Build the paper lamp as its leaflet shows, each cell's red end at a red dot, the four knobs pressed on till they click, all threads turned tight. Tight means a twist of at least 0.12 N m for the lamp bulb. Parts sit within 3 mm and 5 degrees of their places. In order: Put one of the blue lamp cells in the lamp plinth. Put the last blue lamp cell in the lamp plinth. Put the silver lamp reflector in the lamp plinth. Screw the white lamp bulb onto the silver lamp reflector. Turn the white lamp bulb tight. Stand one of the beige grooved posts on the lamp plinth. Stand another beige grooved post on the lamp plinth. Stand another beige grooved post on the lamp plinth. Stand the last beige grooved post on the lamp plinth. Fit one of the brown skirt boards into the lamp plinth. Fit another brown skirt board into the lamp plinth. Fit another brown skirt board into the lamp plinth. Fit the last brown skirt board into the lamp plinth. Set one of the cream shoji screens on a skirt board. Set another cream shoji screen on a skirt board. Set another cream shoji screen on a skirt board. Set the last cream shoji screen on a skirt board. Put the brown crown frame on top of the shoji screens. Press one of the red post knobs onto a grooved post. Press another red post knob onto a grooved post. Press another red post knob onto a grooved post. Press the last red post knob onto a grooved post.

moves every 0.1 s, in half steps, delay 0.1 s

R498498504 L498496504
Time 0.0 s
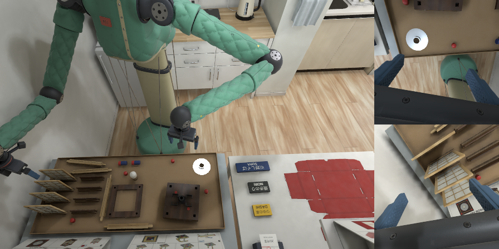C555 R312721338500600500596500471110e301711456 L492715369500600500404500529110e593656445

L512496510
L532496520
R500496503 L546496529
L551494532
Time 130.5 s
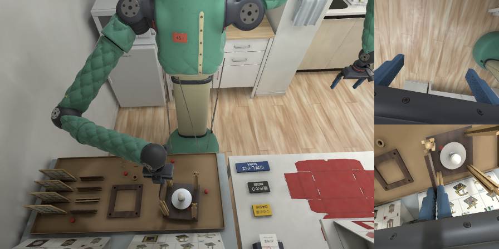C555 R470712323500600495600500491004e362678389 L713712452500600500400500502110e677547505

R499508501
R499508501
R497508503
R497508503
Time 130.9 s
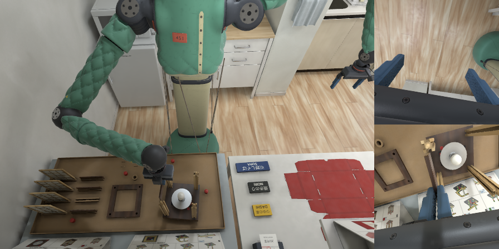C555 R470714322500600495600500491004e362679389 L713712452500600500400500502110e677547505

R497506503
R497506503
R499506501
R499508501
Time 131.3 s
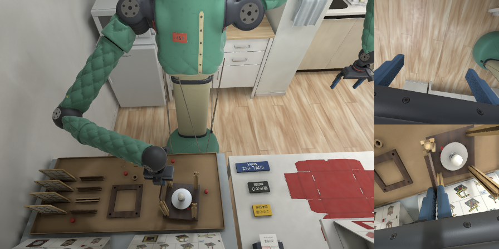C555 R470716323500600495600500491004e362680390 L713712452500600500400500502110e677547505

R500508503
R498506504
R498504504
R497504506
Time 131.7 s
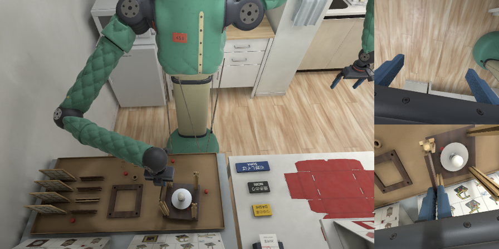C555 R470719323500600495600500491004e363681391 L713712452500600500400500502110e677547505

R498504507
R498506504503500500500
R497506500506500500500
R497506497507500499500
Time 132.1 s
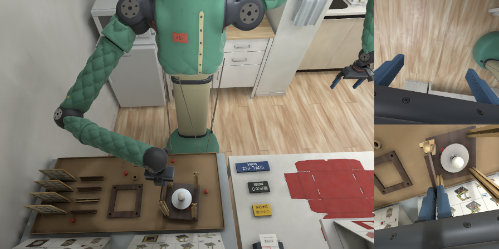C555 R470720323499600496600500491004e363682391 L713712452500600500400500502110e677547505

R497504497507500499500
hold
hold
hold
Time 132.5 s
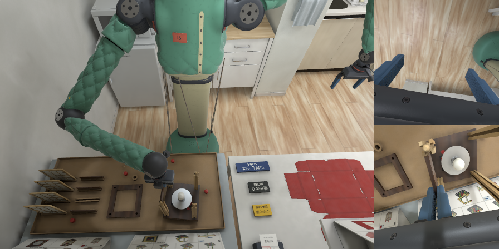C555 R470721322500600500600500491004e364682390 L713712452500600500400500502110e677547505

hold
R498520504499500499508e506502497
R497542503
R497558503499500501500
R497566503498500504500
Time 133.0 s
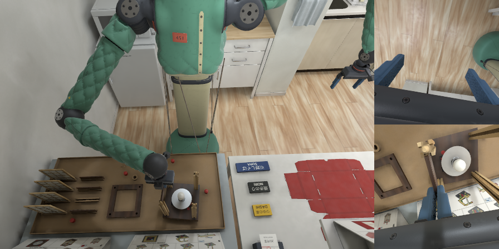C555 R470730323500600500600500491005e364684392 L713712452500600500400500502110e677547505

R497570503501500507500
R499570501500500508500
R497570503500500508500
R497572503500500508500
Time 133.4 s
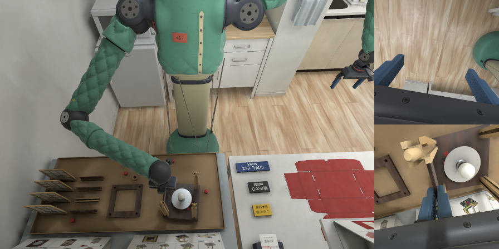C555 R470743323495600500599505491005e367689393 L713712452500600500400500502110e677547505

R497568503
R497568503500500503500e520518501
R496564501
R496558501
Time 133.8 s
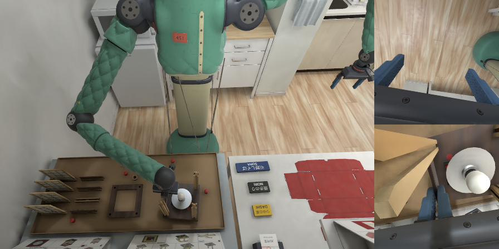C555 R470759323492600501599508491005e370693394 L713712452500600500400500502110e677547505

R496548501
R499536501
R497522503
R497516503
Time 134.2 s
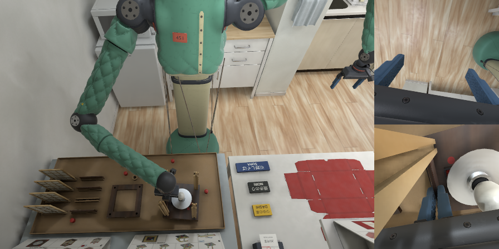C555 R470769323492600501599508491005e372697396 L713712452500600500400500502110e677547505

R496508501
hold
R496500501
hold
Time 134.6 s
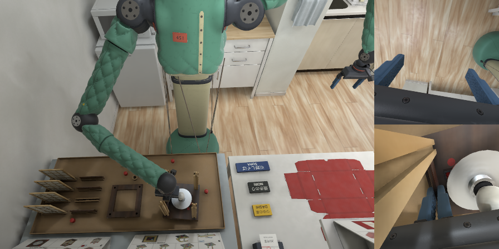C555 R470770323492600501599508491005e373697396 L713712452500600500400500502110e677547505

R499498501500500500500
hold
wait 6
R499498501500500500510
hold
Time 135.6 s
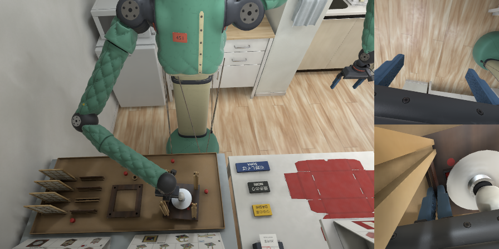C555 R470770323493600501599507491005e373697396 L713712452500600500400500502110e677547505

hold
hold
hold
R497482503
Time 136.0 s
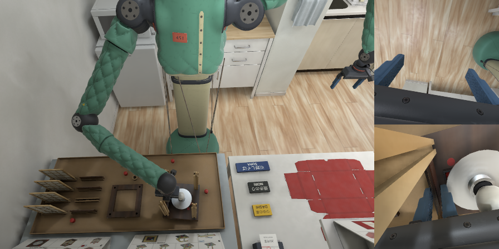C555 R470771323492600501599508491015e373697396 L713712452500600500400500502110e677547505

R496462501499500501500
R496444501
R499434501
R499428501
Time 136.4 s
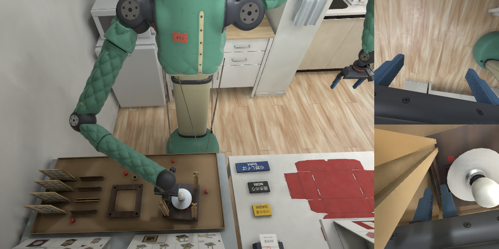C555 R469760322492600500599508491015e371694395 L713712452500600500400500502110e677547505

R500428503500500500508
R497436503e498476480
R493448501501502499500
R472462499501510499500
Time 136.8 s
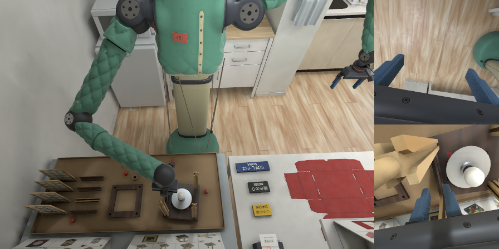C555 R469747323492600500599508491023e368689393 L713712452500600500400500502110e677547505

R446480495500520500500
R425494493499528499500
R407504490497534497500
R400512489496536498500
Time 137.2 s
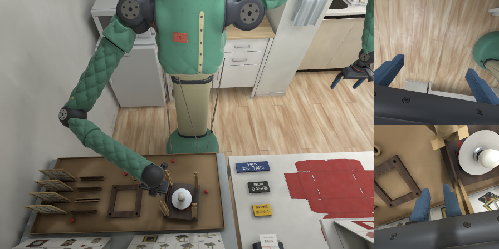C555 R451745320493600501594506468023e359688400 L713712452500600500400500502110e677547505

R400514489496536498500e456490538
R403516489497536497500e459488535
R403516489499536499500e463490537
R403518489499538499500e466492537
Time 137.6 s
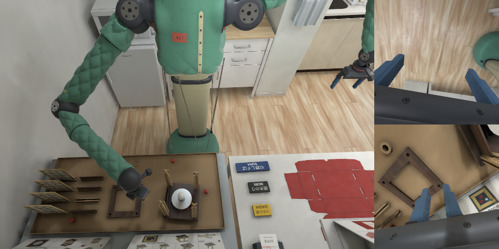C555 R433749318495600501584505446023e349685409 L713712452500600500400500502110e677548505

R400516489497536500500
R399516487496536498500
R399518490497538497500
R400518489497538497500
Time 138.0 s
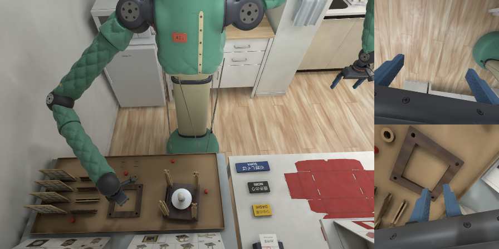C555 R411753316496600500566503425023e341683418 L713712452500600500400500502110e677548505

R403516489499536499500
R403516489499536499500e481488520
R403516489499536499500e482488519
R401516487499536499500e485490516
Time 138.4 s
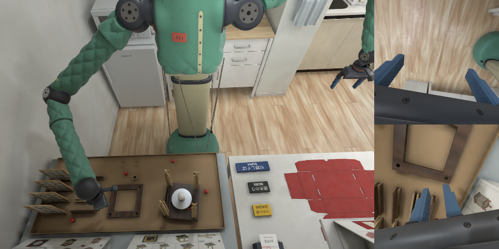C555 R390757313498600500543501410023e336680424 L713712452500600500400500502110e677548505

R401518490499536499500
R401520490499536499500
R403522489499536499500
R411526489499532499500
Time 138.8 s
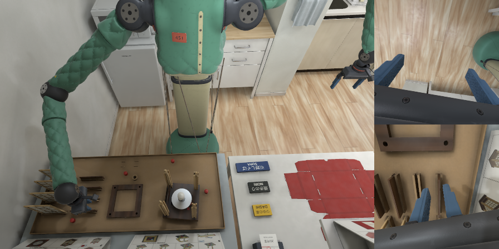C555 R369762310499600500516501401023e334679428 L713712452500600500400500502110e677548505

R425532493499528499500
R451536497499518499500
R476532500499508501500
R493522501
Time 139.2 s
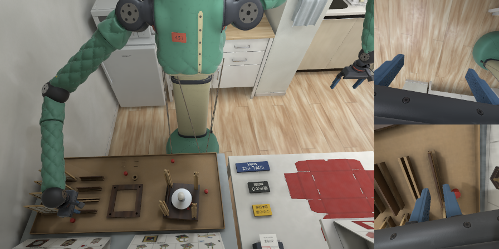C555 R358770309500600500502500400023e335682429 L713712452500600500400500502110e677548505

hold
R499500501500500500500
hold
hold
R499508501
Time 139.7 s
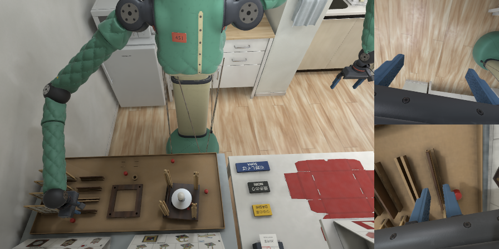C555 R358771309500600500502500400023e335682429 L713712452500600500400500502110e677548505

R500522503
R500532503
R500534503e515512489
R499526501
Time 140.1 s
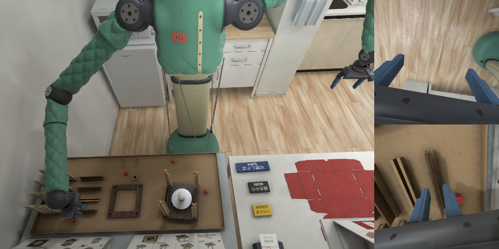C555 R358777309500600500502500400023e337685428 L713712452500600500400500502110e677548505

R499510501
R500502503499500499500
R498498504499500499476
hold
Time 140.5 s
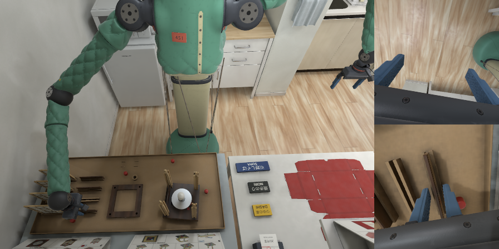C555 R358779309500600500502500400023e337685428 L713712452500600500400500502110e677548505

R499498501
hold
hold
hold
R499476501
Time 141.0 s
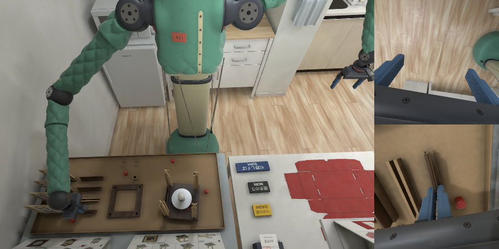C555 R358779309500600500502500400005e337685428 L713712452500600500400500502110e677548505

R499454501
R499436501500492500500
R501426501500482500500
R513414502500462500500
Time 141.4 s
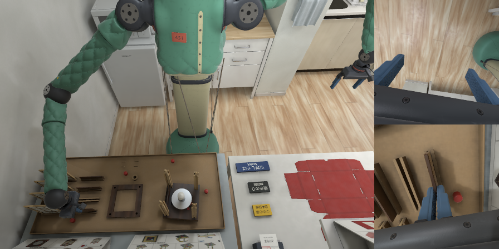C555 R358769309500600500506500400005e334680429 L713712452500600500400500502110e677548505

R528406501499442499500
R548408499500432497500e487462482
R565424500501434499500
R584434499501432499500
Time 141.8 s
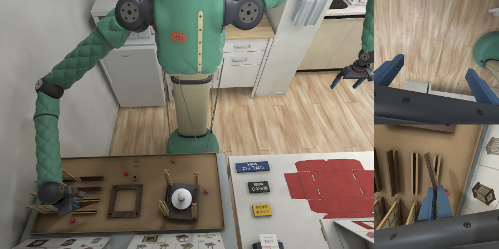C555 R366750309501600499547499412005e330672428 L713712452500600500400500502110e677548505

R598444497499432499500
R606450497499432499500
R608456499500436500500
R610458499499436499500e530502447
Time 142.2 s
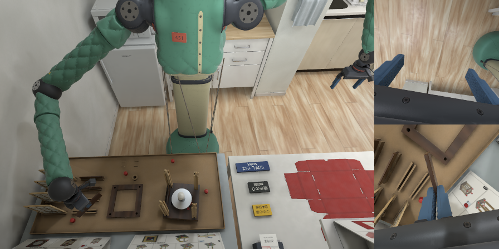C555 R391737308501600499587499451004e333672420 L713712452500600500400500502110e677548505

R612458498500434497500
R608458499500436497500
R613458499499436499500
R610458499497436500500
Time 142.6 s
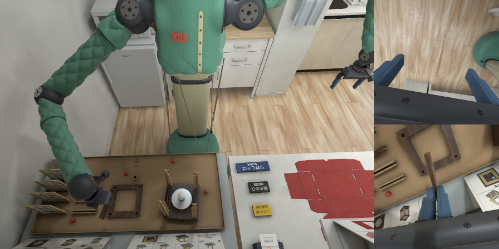C555 R413729307503600500600497493004e340672409 L713712452500600500400500502110e677548505

R610458499499436499500
R608458499499436499500e552496433
R610458499499434499500e557492432
R612456498499434499500e562494432
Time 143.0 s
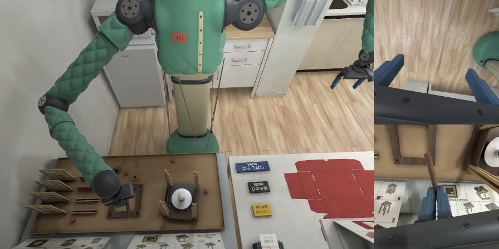C555 R438721305503600500591498541004e350672396 L713712452500600500400500502110e677548505

R612456498497434497500e567494431
R610458499496436498500e568492432
R612458500496434498500e575488431
R608462499497434500500
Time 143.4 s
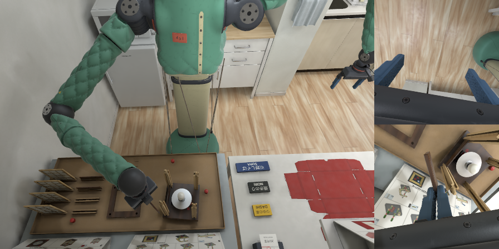C555 R463712304504600499560498580004e364669382 L713712452500600500400500502110e677547505

R599470498497436497500
R581486502497444497500
R555498501497456500500
R528514501497472500500
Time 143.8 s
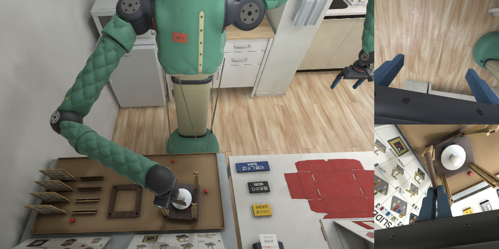C555 R484708303505600500515500599004e376667373 L714712452500600500400500502110e677547505

R507522502499486499500
R497514503
R497504503
hold
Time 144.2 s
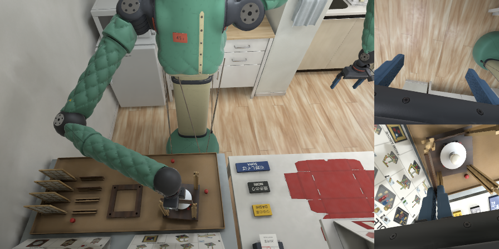C555 R485711303505600499509500600004e377668372 L713711452500600500400500502110e676547505

hold
hold
R500500503500498500500
R499502501
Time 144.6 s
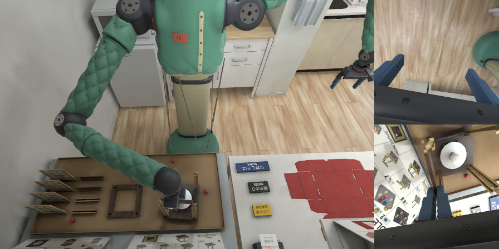C555 R486712303505600499509500600004e377669372 L714712452500600500400500502110e677547505

R499504501
R499506501
R498508504
R498508504
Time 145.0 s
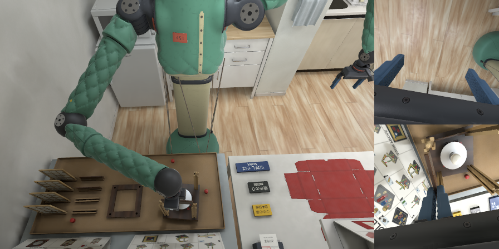C555 R486713303505600500508500600004e377669373 L713712452500600500400500502110e677547505

R499506501
R499506501
R497508503
R497508503
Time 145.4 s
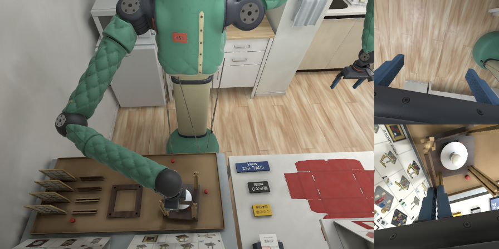C555 R486715303505600500508500600004e377670373 L713712452500600500400500502110e677547505

R497506503
R499506501
R499506501
R497506503
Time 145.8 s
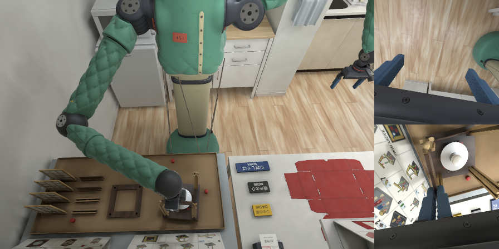C555 R486718303505600500508500600004e378671373 L713712452500600500400500502110e677547505

R494506503
R493504504
R494504503500500503500
R499506501500500506500
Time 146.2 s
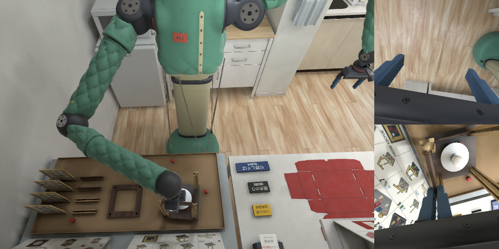C555 R485719303505600500508500600004e377672374 L713712452500600500400500502110e677547505

R501506501501500507500
R503504503501500507500
R501502501
hold
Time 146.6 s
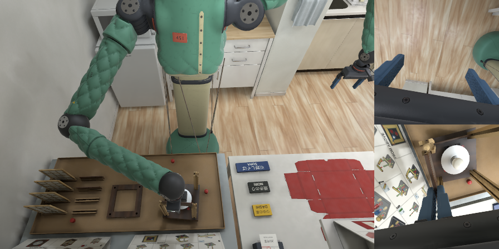C555 R486721303500600500508500600004e380672372 L713712452500600500400500502110e677547505

hold
hold
hold
R497518503500500500508
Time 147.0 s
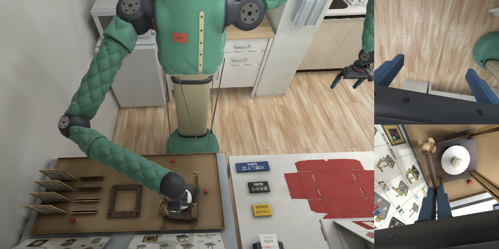C555 R486721303500600500508500600004e380672372 L713712452500600500400500502110e676547505

R497542503
R499558501497500500500
R499564501494500500500e513522505
R497568503492500500500e511522506
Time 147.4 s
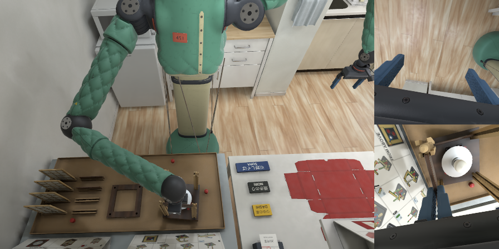C555 R486731303499600500508500600005e380676374 L713712452500600500400500502110e677547505

R497570503490500501500
R497570503490500501500
R499570501492500500500
R499568501
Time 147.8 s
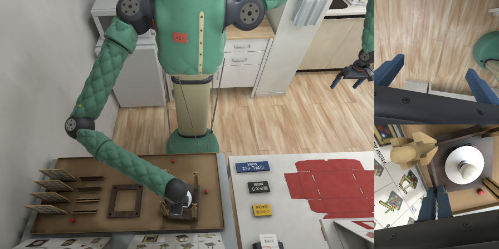C555 R486749303499600493509507599005e381682377 L713712452500600500400500502110e676547505

R499566501496500498500
R499562501
R499562501497500500500
R499548501
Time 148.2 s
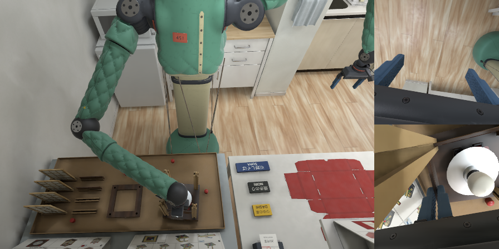C555 R486764303499600492509508599005e384688380 L713712452500600500400500502110e677547505

R497532500
R496522501
R499518501
R499510501
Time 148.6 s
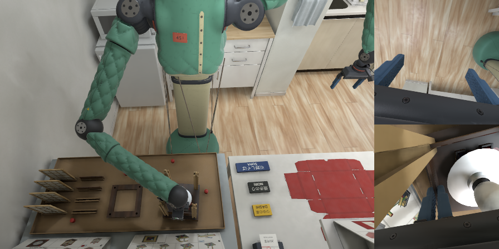C555 R486769303499600492509509599005e385690381 L713712452500600500400500502110e677547505

hold
hold
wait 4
R499498501500500500510
R499498501500500500509
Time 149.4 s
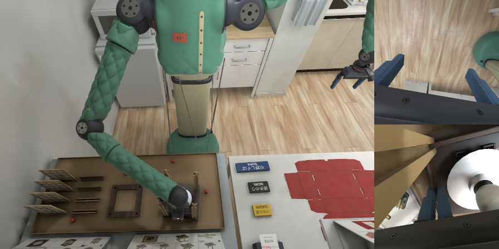C555 R486770303499600492509508599005e386690381 L713712452500600500400500502110e677547505

hold
hold
R500486503
R499464501
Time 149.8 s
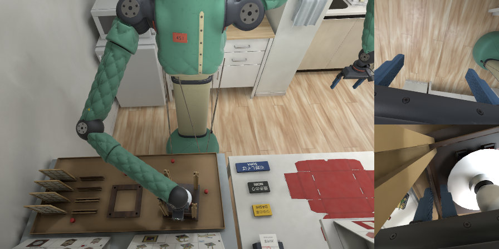C555 R486770303499600492509508599014e386690381 L713712452500600500400500502110e676547505

R497444500
R497432503
R498430504
R499424501
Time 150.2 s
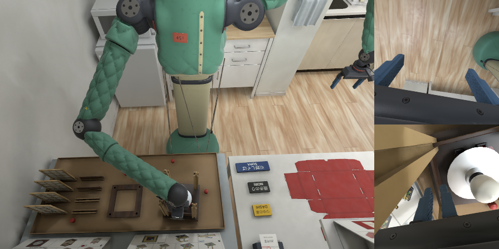C555 R486759303499600491509509599014e383686379 L713712452500600500400500502110e676547505

R499422501500504500509
R497420503500514500500
R497408503501528499500e501474483
R499388501502544496500e504472480
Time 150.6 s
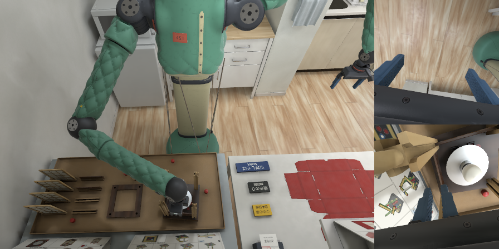C555 R486742303499600491516509598023e380680377 L713712452500600500400500502110e677547505

R494382505502554496500e502476485
R481384506502562496500e496482490
R464400511500568494500
R444432516502568493500
